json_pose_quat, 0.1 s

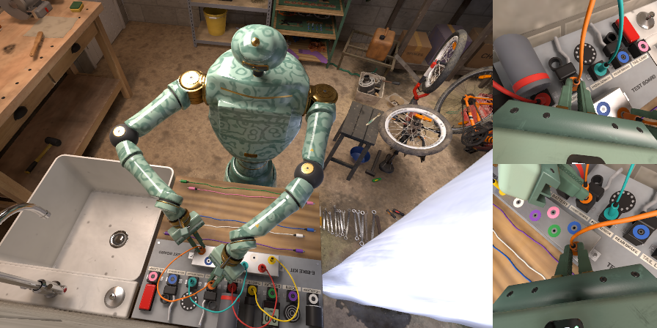R 587 -133 69, 40 47 -79, 77 -64 1, 11. L 690 -60 65, 48 -39 -79, -64 -77 -1, 11. Base. Camera 823 40 997, -55 -5 -83, -13 99 3
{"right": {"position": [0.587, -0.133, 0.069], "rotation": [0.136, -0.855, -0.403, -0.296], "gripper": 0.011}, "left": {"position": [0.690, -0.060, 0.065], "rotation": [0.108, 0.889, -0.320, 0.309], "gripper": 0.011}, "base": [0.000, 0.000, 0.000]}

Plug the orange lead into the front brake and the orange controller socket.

{"right": {"position": [0.586, -0.133, 0.053], "rotation": [0.136, -0.856, -0.403, -0.294], "gripper": 0.000}, "left": {"position": [0.690, -0.060, 0.050], "rotation": [0.107, 0.889, -0.320, 0.308], "gripper": 0.000}}
